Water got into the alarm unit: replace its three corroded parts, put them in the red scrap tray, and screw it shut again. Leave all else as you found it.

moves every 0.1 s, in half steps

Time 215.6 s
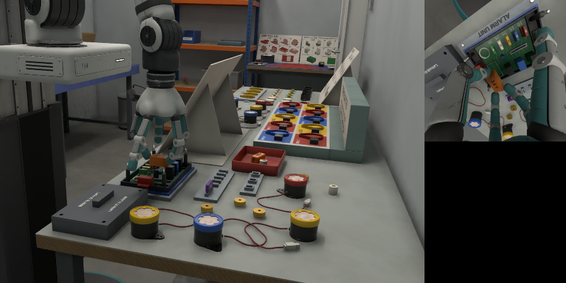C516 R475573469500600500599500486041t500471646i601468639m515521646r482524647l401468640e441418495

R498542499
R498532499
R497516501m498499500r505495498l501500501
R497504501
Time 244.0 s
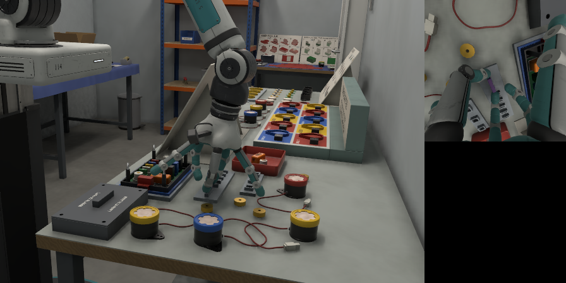C516 R500584463480598505496494600039t500472647i613463629m516522647r484522647l387464629e456442485

hold
R500498500
Rt500502500m499498500r501499500
R500498500t500506500m497496500r503496500
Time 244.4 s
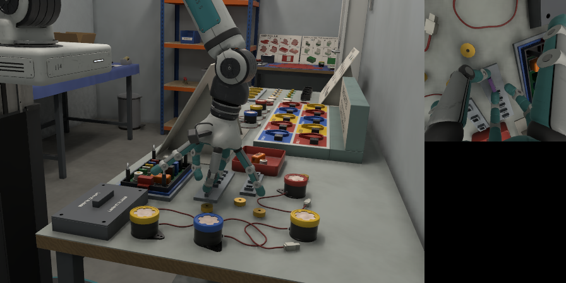C516 R500584463480598505496494600037t500474647i613463629m516522647r484522647l387464629e456442485

Rm497496500
Rt500501499m499499499r501499499
Rt500503497i499500501m499498498r502497498l502500502
Rt500507496i496501503m497496497r503494497l504501504
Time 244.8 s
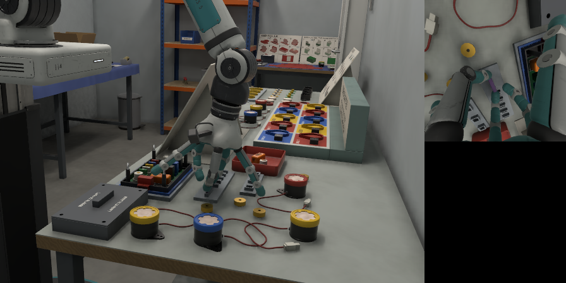C516 R500584463480598505496494600032t500476646i612464630m513518645r485521646l388464630e456442485

Rt500508496i493502506m497495497r504493496l506502505
Rt500507497l506502505
Ri494502505l506502505
R500498500i494502505m499499500l506502505
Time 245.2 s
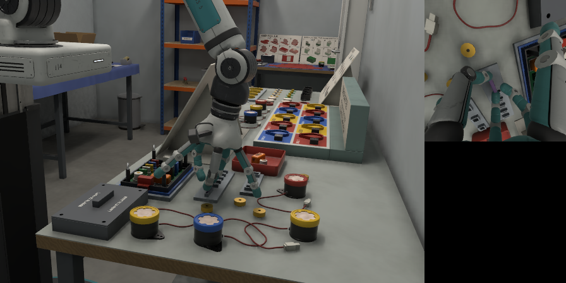C516 R500584463480598505496494600028t500478645i605466636m511514643r486521646l395466636e456442485

Ri494502505l506502504
Ri494502504r503492497l506502504
Ri498501502l506502504
Ri499500501l507502504
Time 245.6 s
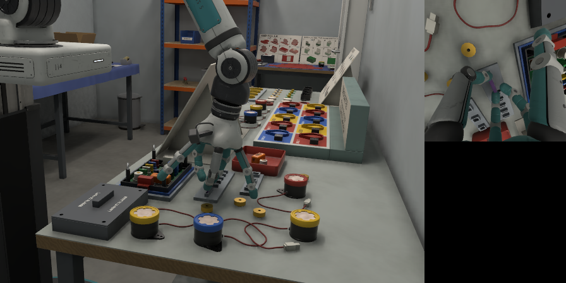C516 R501584463480598505496494600027t500478645i599468640m510514643r486521646l403468641e456442485

Ri498501501
Ri499500500l504501502
R498492499t500505498i501500499r504491496l504501502
R498486499
